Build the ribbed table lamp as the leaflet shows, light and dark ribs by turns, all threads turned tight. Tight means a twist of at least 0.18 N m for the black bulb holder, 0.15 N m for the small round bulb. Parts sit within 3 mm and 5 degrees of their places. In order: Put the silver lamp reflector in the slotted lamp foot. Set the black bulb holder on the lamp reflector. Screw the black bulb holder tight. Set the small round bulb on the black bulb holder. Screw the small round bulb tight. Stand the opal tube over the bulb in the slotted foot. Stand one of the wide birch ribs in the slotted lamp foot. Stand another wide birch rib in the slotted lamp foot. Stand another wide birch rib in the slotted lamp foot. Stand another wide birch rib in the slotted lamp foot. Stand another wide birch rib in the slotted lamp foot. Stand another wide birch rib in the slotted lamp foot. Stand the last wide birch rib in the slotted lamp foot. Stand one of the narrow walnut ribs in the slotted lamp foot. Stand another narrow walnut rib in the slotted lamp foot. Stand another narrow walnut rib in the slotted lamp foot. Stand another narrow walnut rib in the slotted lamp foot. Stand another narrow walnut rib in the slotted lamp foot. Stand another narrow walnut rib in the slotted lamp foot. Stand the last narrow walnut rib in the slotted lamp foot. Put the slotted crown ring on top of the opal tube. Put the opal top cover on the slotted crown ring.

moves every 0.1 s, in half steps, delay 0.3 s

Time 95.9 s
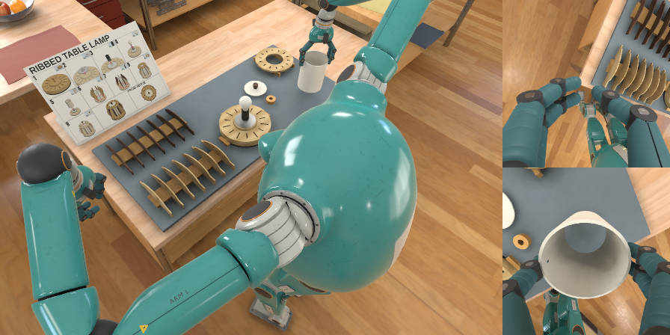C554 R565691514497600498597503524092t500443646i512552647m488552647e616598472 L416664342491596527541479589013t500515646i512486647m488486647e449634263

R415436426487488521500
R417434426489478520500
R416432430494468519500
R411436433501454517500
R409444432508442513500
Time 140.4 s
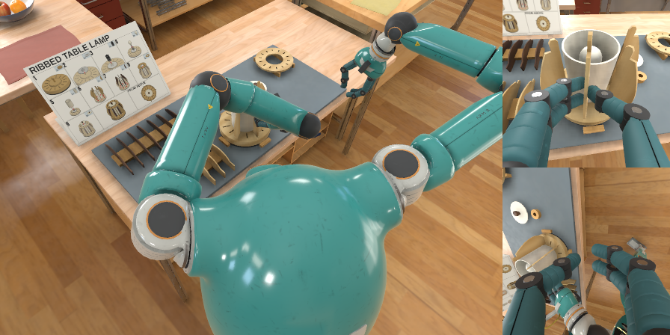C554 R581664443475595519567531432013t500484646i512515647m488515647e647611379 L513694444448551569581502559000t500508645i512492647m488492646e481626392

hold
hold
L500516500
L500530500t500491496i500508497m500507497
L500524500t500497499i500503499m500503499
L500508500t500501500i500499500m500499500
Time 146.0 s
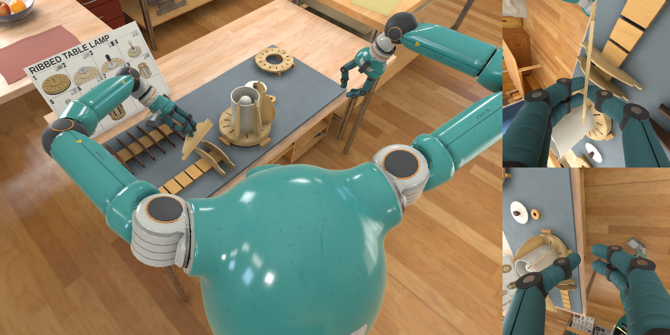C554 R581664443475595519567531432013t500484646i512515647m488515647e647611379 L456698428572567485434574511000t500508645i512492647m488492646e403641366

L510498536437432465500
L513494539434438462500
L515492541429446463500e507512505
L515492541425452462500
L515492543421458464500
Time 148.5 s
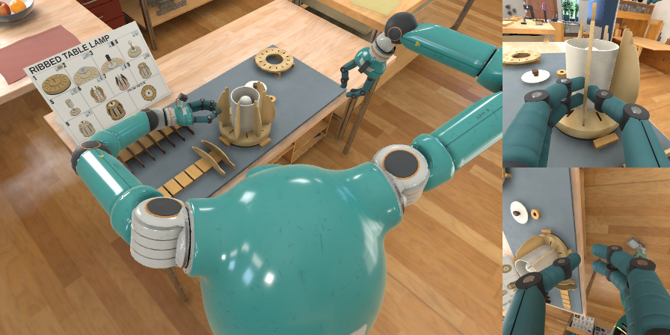C554 R581664443475595519567531432013t500484646i512515647m488515647e647611379 L475702456591515538539497408000t500508645i512492647m488492646e410660369

hold
L500500500
hold
L500502500
L500516500
L500530500t500490496i500508497m500508497
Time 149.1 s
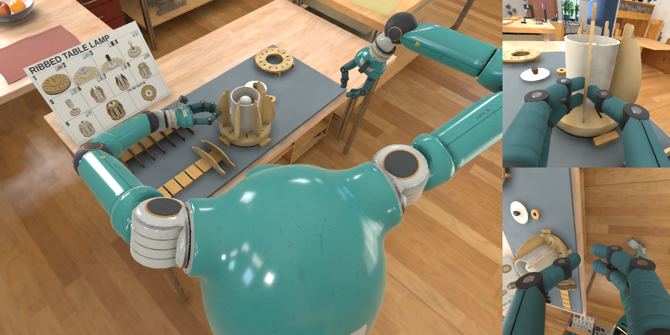C554 R581664443475595519567531432013t500484646i512515647m488515647e647611379 L475704456591515538539497408000t500508645i512492647m488491646e410661369

L500524500t500497499i500503499m500503499
L500508500t500501500i500499500m500499500
L496502499t500502500i500498500m500498500
L489500496t500503500i500497500m500497500
L460492487t500504500i500496500m500496500
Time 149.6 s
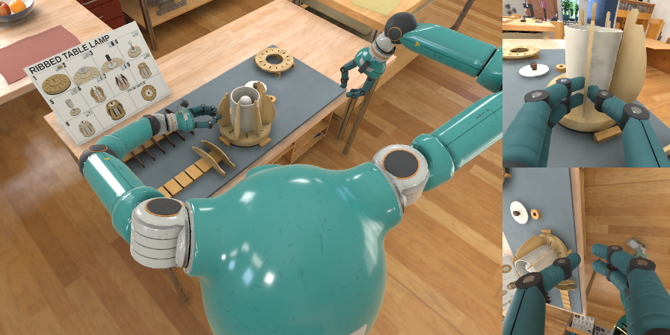C554 R581664443475595519567531432013t500484646i512515647m488515647e647611379 L475708456591515538539497408002t500509646i512491647m488490646e412664369

L433482478500496498500
L426474471497476491500t500504500i500496500
L433468468496456487500
L439464465487446492500
L446462462470446499500
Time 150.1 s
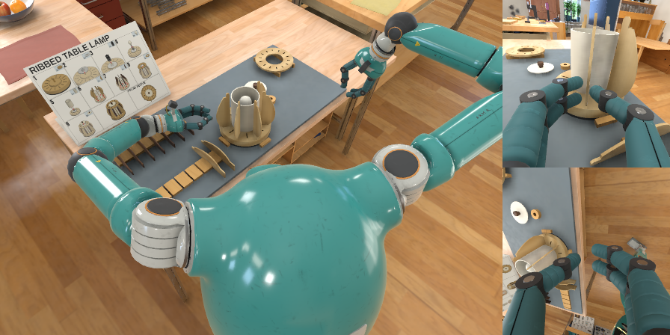C554 R581664443475595519567531432013t500484646i512515647m488515647e647611379 L463705452588513545546495411010t500514646i512487647m488486646e403661361

L450460459459448503500
L449454456450444505500
L443450453440440506500e475380447
L437442444438440507500e488378453
L435440434438444507500
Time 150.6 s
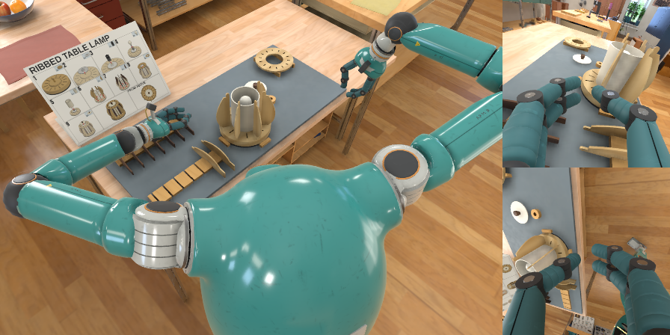C554 R581664443475595519567531432013t500484646i512515647m488515647e647611379 L445692441550537579586473458013t500516646i512485647m488486647e386645335

L436440428440452508500
L439442422440464508500
L441442419440476504500
L443440419443484500500
L447438420448490495500
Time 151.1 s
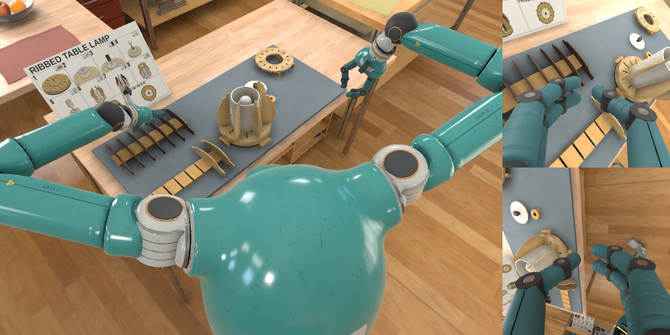C554 R581664443475595519567531432013t500484646i512515647m488515647e647611379 L428679423515577562595471513013t500516646i512485647m488486647e386619322

L455438423455494492500
L472458452471496493500
L490482486
hold
hold
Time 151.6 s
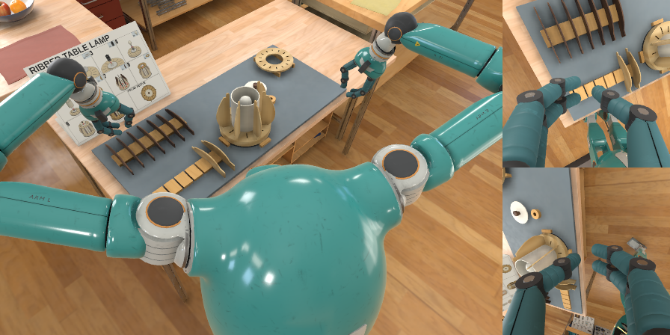C554 R581664443475595519567531432013t500484646i512515647m488515647e647611379 L416664402514595527591477534013t500516646i512485647m488486647e387612315

hold
L498500502
B500499501
B500498505
B500495510
B500492516
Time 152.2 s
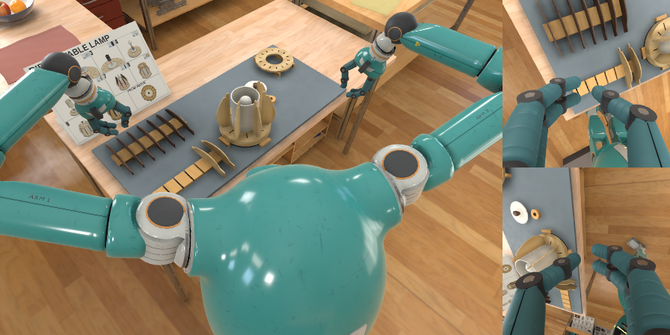C554 R581664443475595519567531432013t500484646i512515647m488515647e647611379 L415664402514596526591477534013t500516646i512485647m488486647e387612315

L502500500 B500489522
B500486527
B500483532
B501480538
B501478543
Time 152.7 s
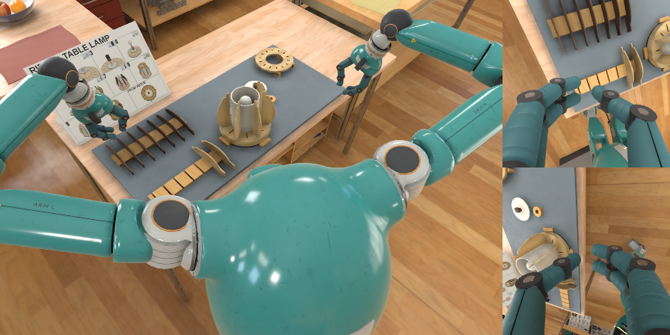C554 R577664448474595518571531437013t500484646i512515647m488515647e647611389 L414664395512596527589477540013t500516646i512485647m488486647e392612307

B501476547
B501474551
B501472555
B501470559
B501468563
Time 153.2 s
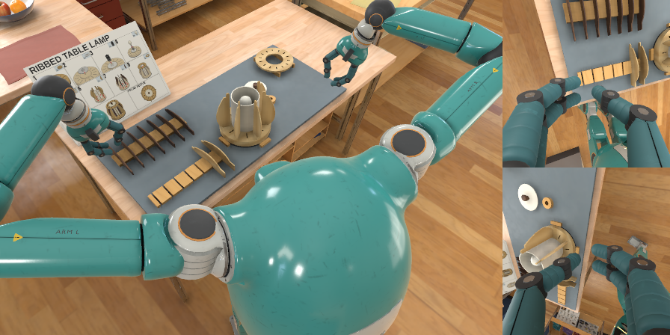C554 R566664459471595513581531450013t500484646i512515647m488515647e645611413 L415664380508596528581477555013t500516646i512485647m488486647e408612289

B502467566
B502465568
B502464571
B502463573
B502462574
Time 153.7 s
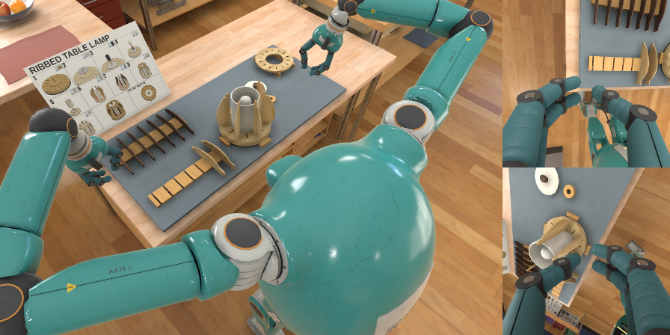C554 R547664471469595505591531471013t500484646i512515647m488515647e636611446 L420664358500596530565477573013t500516646i512485647m488486647e436612268

B502462575
B503462576
B503461576
B502461576
B502462575
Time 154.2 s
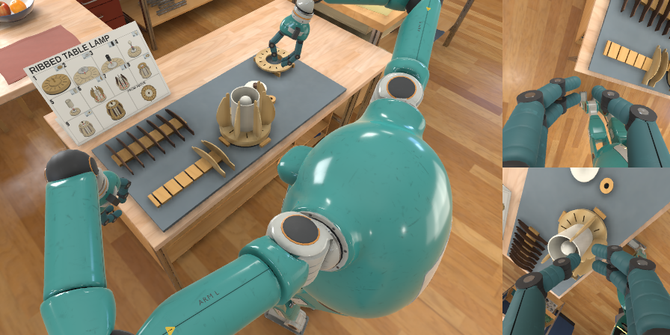C554 R525664479469595497595531496013t500484646i512515647m488515647e614611480 L432664337493596529544477587013t500516646i512485647m488486647e474612253

B502463574
B502463573
B502464571
B502465568
B502466566
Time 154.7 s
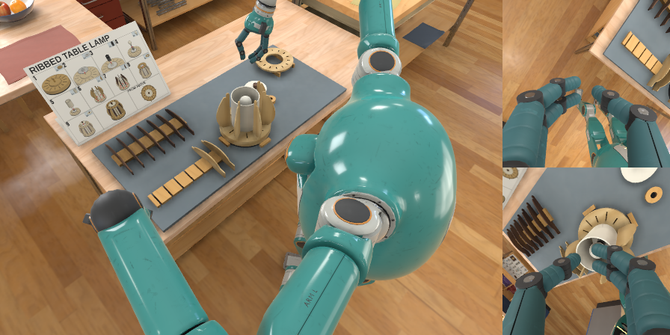C554 R499664481471595488592531523013t500484646i512515647m488515647e584611507 L450664317485596525517477596013t500516646i512485647m488486647e514612249

B502468563
B501470559
B501472556
B501474552
B501476547
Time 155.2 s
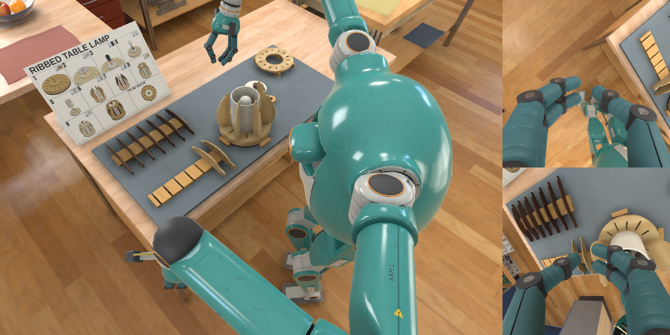C554 R475664476475595481583531546013t500484646i512515647m488515647e552611523 L471664306479596521492477597013t500516646i512485647m488486647e549612256

B501478542
B501481538
B500484533
B500486527
B500489522
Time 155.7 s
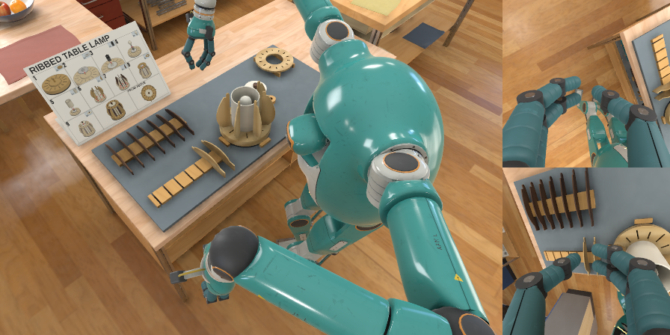C554 R459664468479595477572531561013t500484646i512515647m488515647e528611529 L488664300475596516473477594013t500516646i512485647m488486647e572612265

B500492516
B500494511
hold
hold
hold
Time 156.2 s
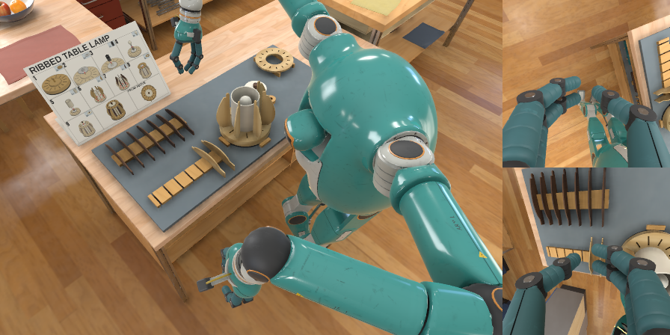C554 R453664464481595475567531567013t500484646i512515647m488515647e517611530 L495664299474596514466477591013t500516646i512485647m488486647e582612271

hold
hold
hold
E488506
E462518
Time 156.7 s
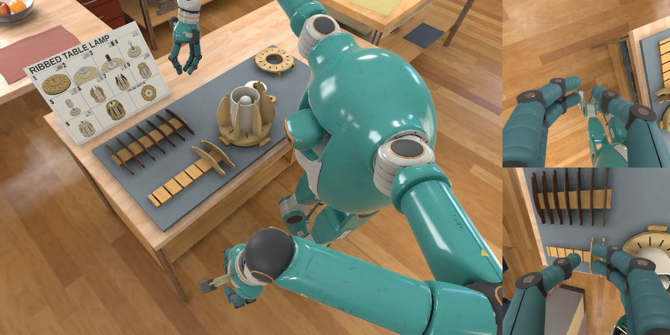C554 R453664464481595475567531567013t500484646i512515647m488515647e517611530 L495664299474596514466477591013t500516646i512485647m488486647e582612271

E428534
E399547
E384555
E386554
E406544
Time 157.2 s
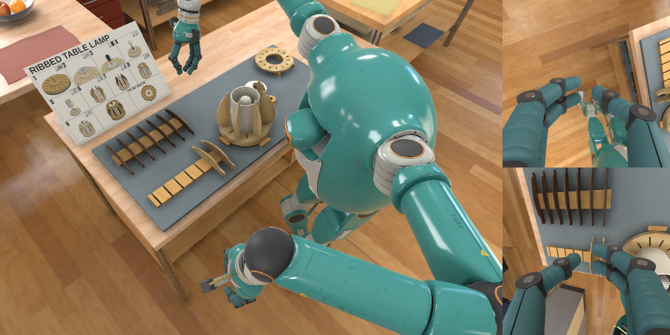C554 R453664464481595475567531567013t500484646i512515647m488515647e517611530 L495664299474596514466477591013t500516646i512485647m488486647e582612271

E440528
hold
hold
hold
hold
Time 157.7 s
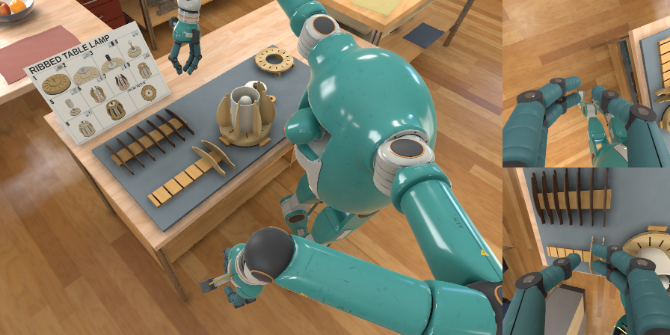C554 R453664464481595475567531567013t500484646i512515647m488515647e517611530 L495664299474596514466477591013t500516646i512485647m488486647e582612271

hold
hold
R509540464504498488500
R516578427510498478500
R519592411513498476500
R520590413512498477500
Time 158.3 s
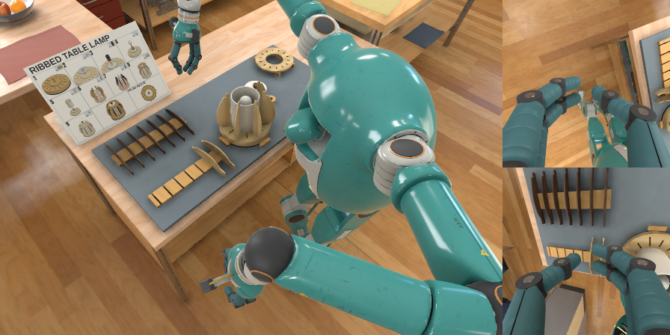C554 R454667461484596476568528568013t500484646i512515647m488515647e513611529 L495664299474596514466477591013t500516646i512485647m488486647e582612271

R526590419511498479500
R531590420510500482500e428532427
R537592422509502483500e434534423
R537592426508502483500
R531588444506502487500
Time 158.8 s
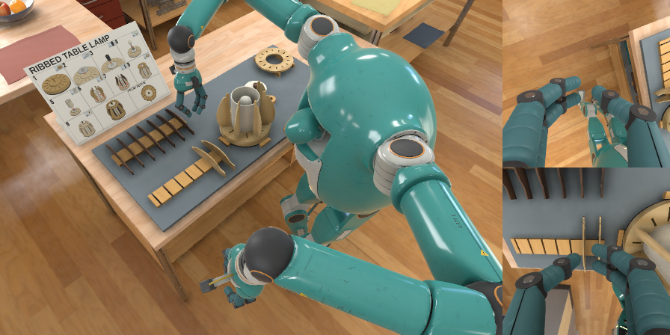C554 R461693438506599487571505571013t500484646i512515647m488515647e490620510 L495664299474596514466478591013t500516646i512485647m488486647e582612271

R523578465503500493500
R514546485501500497500
hold
R500500500
hold
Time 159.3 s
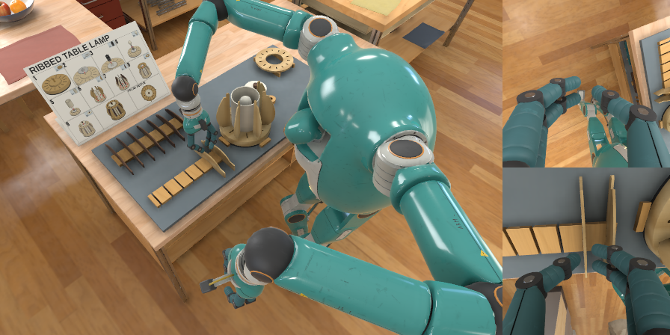C554 R468714425516598492571494570013t500484646i512515647m488515647e479631495 L495664299474596514466477591013t500516646i512485647m488486647e582613271

R498502501
R498512501
R499524498
R499530498
R499530498t500505500i500494500m500495500
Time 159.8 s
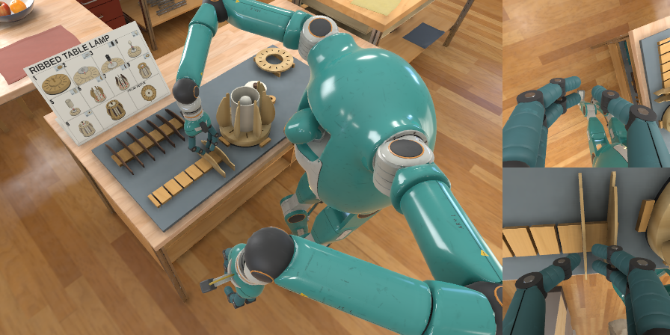C554 R468715425516598492571494570013t500484646i512515647m488515647e479631495 L495664299474596514466477591013t500516646i512485647m488486647e582613271

R500520500m500494500
R500510500t500505500i500494500
R500504500t500505500i500493500m500494500
Rt500505500i500494500m500494500
Rt500502499i500497499m500498499
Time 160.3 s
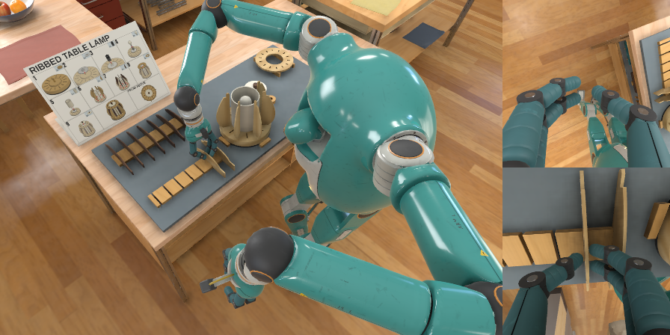C554 R468721424516598492571494570004t500489646i512510647m488510647e479635494 L495664299474596514466477591013t500516646i512485647m488486647e582613271

Rt500507496i500494496m500495497
Rt500512493i500491494m500492495
Rt500513493i500490494m500491495e503516505
Ri500490495m500491496e507538512
Rt500512495e509550515
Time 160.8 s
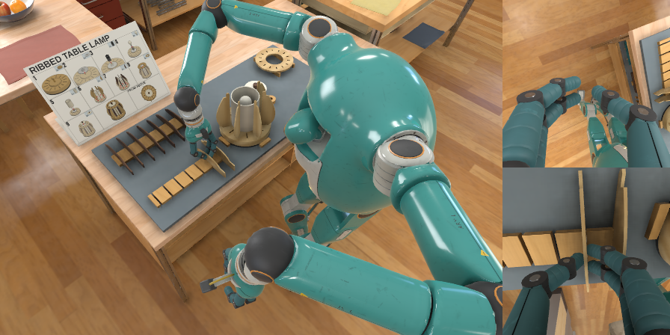C554 R468721424516598492571494570000t500491645i512507647m488508646e479635494 L495664299474596514466477591013t500516646i512485647m488486647e582613271

Re510552513
R501500497e511552510
Re512552509
Re511554507
Re512554504
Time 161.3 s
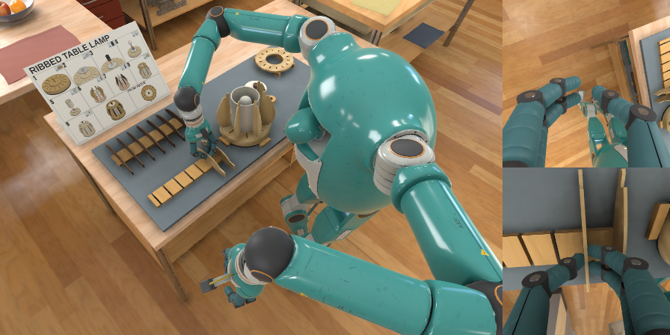C554 R468721424516598492571494570000t500492645i512508646m488508646e481647497 L495664299474596514466477591013t500516646i512485647m488486647e582612271

Re515556502
Re518556499
R500494500e515546498
R500464500499500498500e500504500
R499428494495500499500
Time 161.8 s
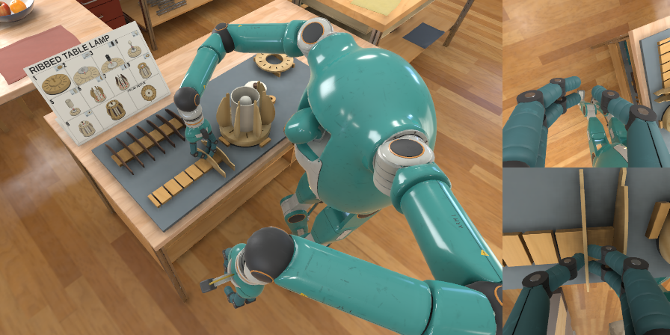C554 R468721424516598492571494570000t500492645i512508646m488508646e485663498 L495664299474596514466477591013t500516646i512485647m488486647e582612271

R502412468478492495500
R507412442457484486500
R508414439434488477500
R506416456419496467500
R501430506414514459500
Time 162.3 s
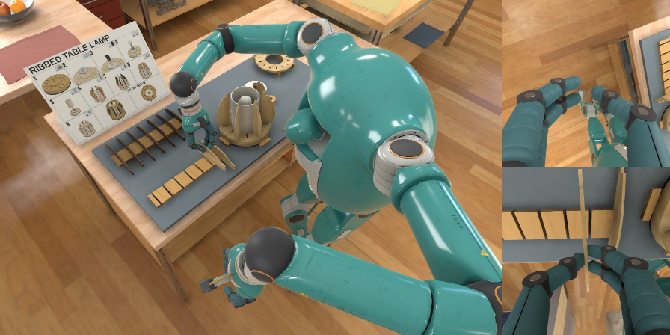C554 R469703417522595476567503574000t500492645i512508646m488508646e484660498 L495664299474596514466477591013t500516646i512485647m488486647e582612271

R496442556417530452500
R500446593417536456500e621538611
R509440607416536469500e632508614
R520426598418532496500e633520585
R531416582424526525500
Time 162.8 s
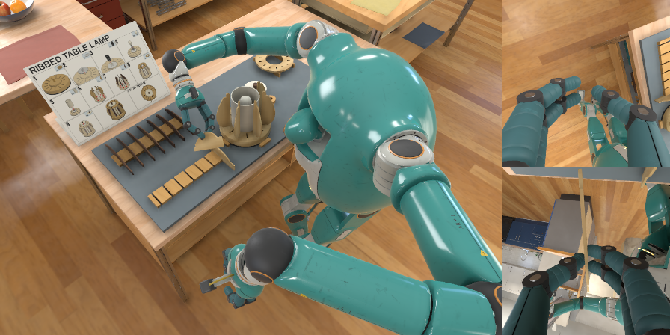C554 R470683421536539415583528548000t500492645i512508646m488508646e504672519 L495664299474596514466477591013t500516646i512485647m488486647e582612271

R541408576432524550500
R551408572440526567500
R557414575452532578500
R561424582464538583500
R567442595480546580500
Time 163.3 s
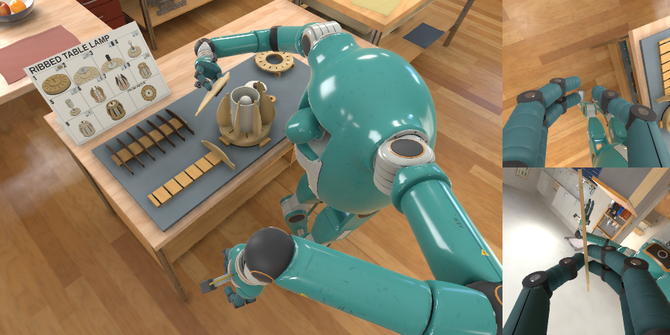C554 R479657443514481403572569497000t500492645i512508646m488508646e537684530 L495664299474596514466477591013t500516646i512485647m488486647e582612271

R570462605498552569500
R573480613516554546500
R572494615529554520500e645478492
R569502610535548481500e646440502
R564504602538542444500e645386520
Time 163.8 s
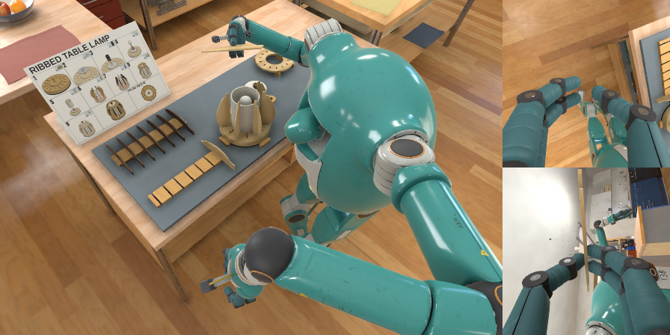C554 R496643470488474404506596474000t500492645i512508646m488508646e570693526 L495664299474596514466477591013t500516646i512485647m488486647e582612271

R552502586536534420500
R536498567527530409500e574354530
R512500539514528403500e513402529
R492498517502528403500e471440536
R481498504494528405500e442456542
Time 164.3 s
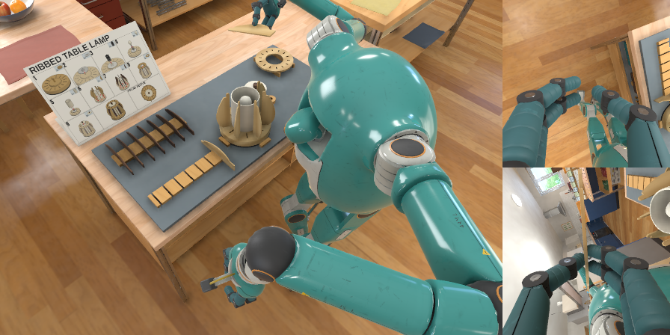C554 R511644496454524415550587498000t500492645i512508646m488508646e604663531 L495664299474596514466477591013t500516646i512485647m488486647e582612271

R479496501491528405500e425462546
R478498499490528403500e415456542
R478498499492530402500e420444534
R477506500493530404500e427444526
R479512501491532405500e436452518
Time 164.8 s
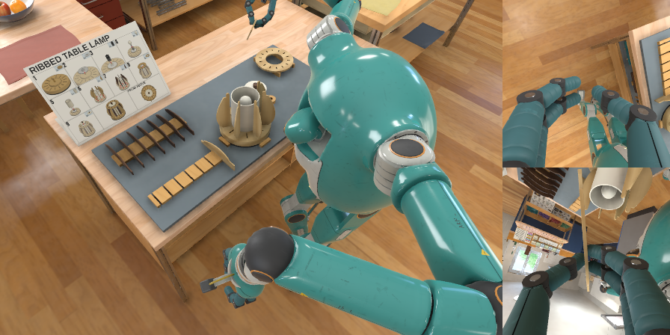C554 R507644498476561424596504473000t500492645i512508646m488508646e588649542 L495664299474596514466477591013t500516646i512485647m488486647e582612271

R483530503490534406500e448466511
R484550505489538408500e459482506
R488562507490540410500e472492503
R489568509490540410500t500512494i500491497m500490496e473492502
R489570509490542410500e473502502
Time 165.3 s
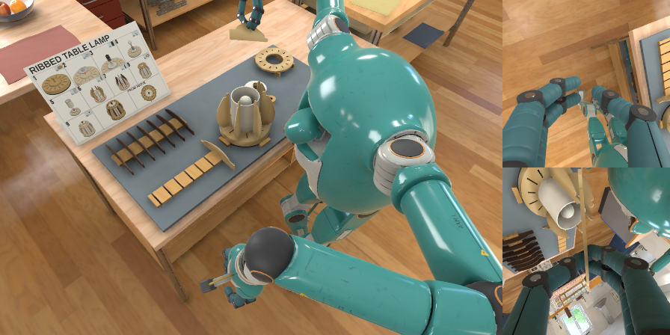C554 R503651499505562422557434452000t500492645i512508646m488508646e572638546 L495664299474596514466477591013t500516646i512485647m488486647e582612271

R491570508492542409500e473498502
R491572508492540409500e471496502
R491574508490540410500e472502500
R491572508491542412500e469498500
R492572510492542409500
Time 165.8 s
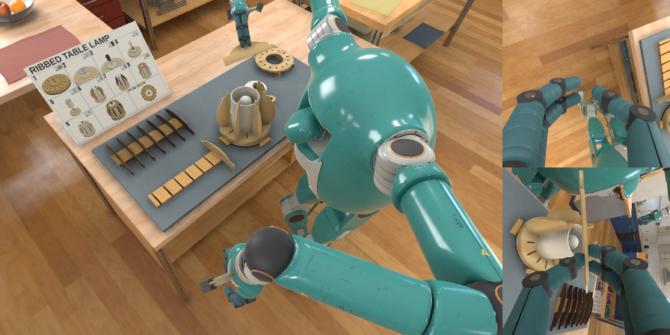C554 R501670501519542412466418453000t500492645i512508647m488508646e564637547 L495664299474596514466477591013t500516646i512485647m488486647e582612271

R494572509492542409500i500489495
R493570504492540414500
R499560482492532430500
R504548456496522451500
R506540447498512473500
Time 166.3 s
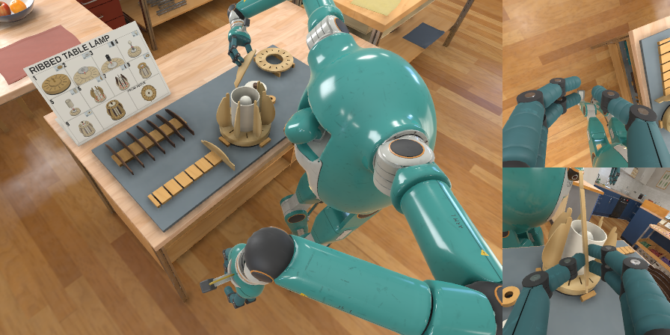C554 R498689503509521403404476486000t500492645i512508647m488508646e554636547 L495664299474596514466477591013t500516646i512485647m488486647e582612271

R505536455e493512500
R503524475
hold
hold
hold
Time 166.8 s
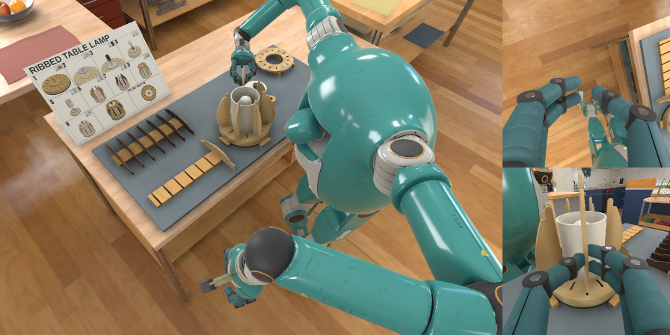C554 R499700492502517401400499498000t500492645i512508647m488508646e552639546 L495664299474596514466477591013t500516646i512485647m488486647e582612271

R501506497503502501500
R502512496503504501500
R502512496
R500510500
R500510500
R500508500
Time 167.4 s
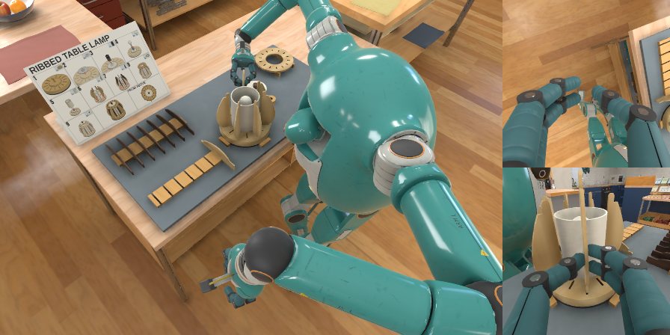C554 R499701492501518402400499499000t500492645i512508647m488508646e553639547 L495664299474596514466477591013t500516646i512485647m488486647e582612271

R500506500
R500502500
hold
hold
hold
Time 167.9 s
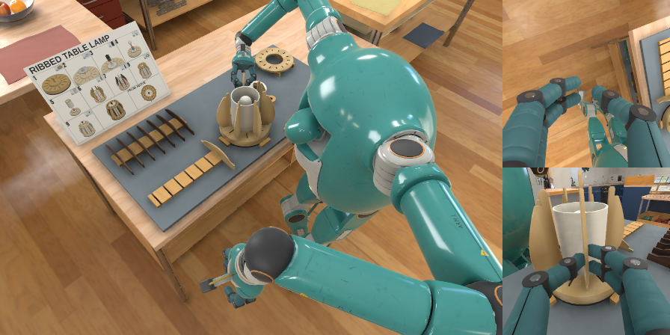C554 R499704492500518402400499499000t500492645i512508647m488508646e553641547 L495664299474596514466477591013t500516646i512485647m488486647e582612271

R500516500
R499532498t500509496i500492497m500492497
R500524500t500503499i500497499m500497499
R500508500t500499500i500501500m500501500
R500502504t500498500i500502500m500502500
R498500513t500497500i500503500m500503500
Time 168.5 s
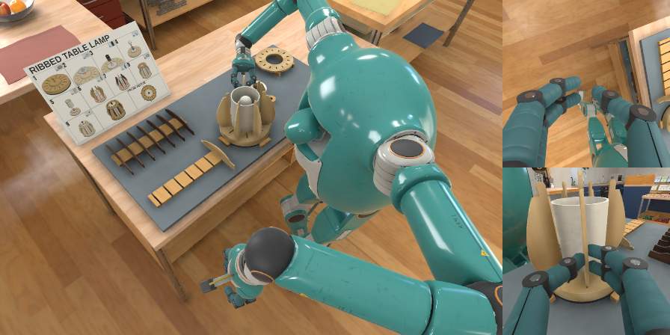C554 R499708491500518402400499499000t500492645i512508647m488508647e553645546 L495664299474596514466477591013t500516646i512485647m488486647e582612271

R495492543t500496500i500504500m500504500
R486484565501496506500
R454490540509482534500t500497500i500504500m500503500
R423500497517468562500m500502500
R409502466520458575500i500502499
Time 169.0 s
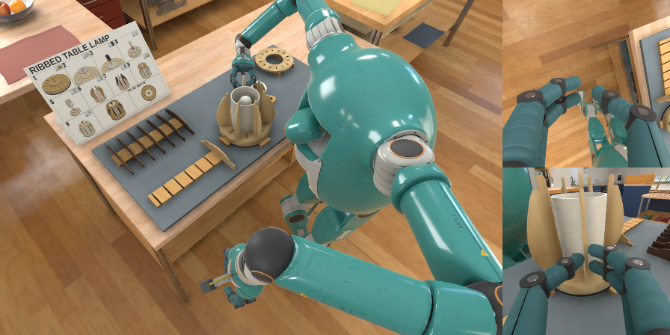C554 R498706500501519402400497498008t500487645i512512647m488512647e551645546 L495664299474596514466477591013t500516646i512485647m488486647e582612271

R409500450521454576500t500499500
R417496436518450576500
R427496425517446574500
R439496415515442571500e431528467
R451496408513438567500e431530463
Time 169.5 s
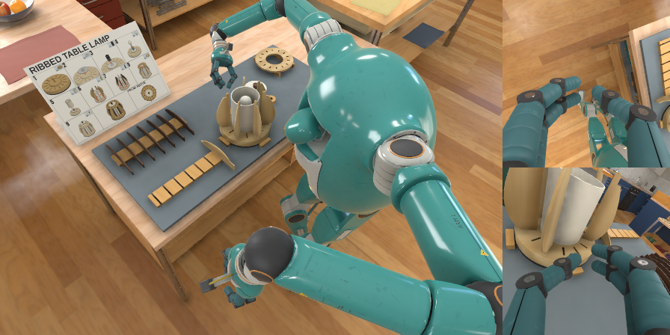C554 R476706492519542411432441457012t500485645i512515646m488514647e534655541 L495664299474596514466478591013t500516646i512485647m488486647e582612271

R460498407511434564500
R467500408510432562500
R472496412504430561500
R480496416499428557500
R487498424495426554500
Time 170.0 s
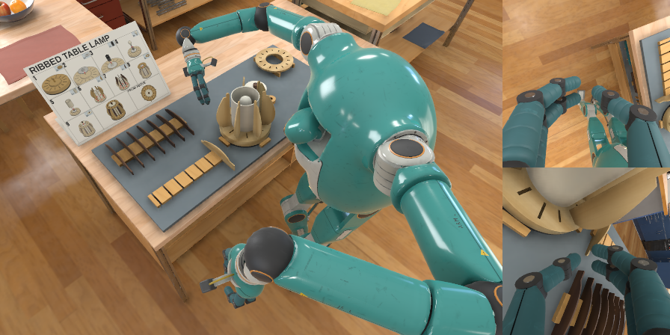C554 R463707468533568434514428432012t500485645i512515646m488514647e514662530 L495664299474596514466478591013t500516646i512485647m488486647e582612271

R496498432493422551500
R504500441489420547500
R511502449484420543500
R521504457481418537500
R526504466477418535500
